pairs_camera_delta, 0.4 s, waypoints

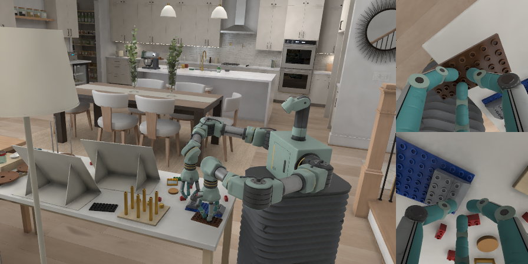R -47 324 1567, -5 95 30, -92 -16 35, 17, tips 0 -17 147, 14 8 146, -14 8 147. L 46 371 1340, -5 95 30, -92 -16 36, 15, tips 0 16 145, 13 -7 145, -13 -7 145. Base. Camera 833, 5 -95 -29

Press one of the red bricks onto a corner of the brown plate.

R: position x=-65 y=-22 z=+12 rotation rx=-2.0 ry=+35.7 rz=+10.6 grip=+1 thumb thumb_x=+0 thumb_y=+0 thumb_z=+0 index index_x=+0 index_y=+0 index_z=+0 middle middle_x=+0 middle_y=+0 middle_z=+0 | L: position x=+0 y=+0 z=+0 rotation rx=-0.1 ry=+0.0 rz=+0.0 grip=-14 thumb thumb_x=+0 thumb_y=-4 thumb_z=-2 index index_x=-6 index_y=+3 index_z=-3 middle middle_x=+6 middle_y=+3 middle_z=-3 | base forward=+0 left=+0 turn_left=+0.0
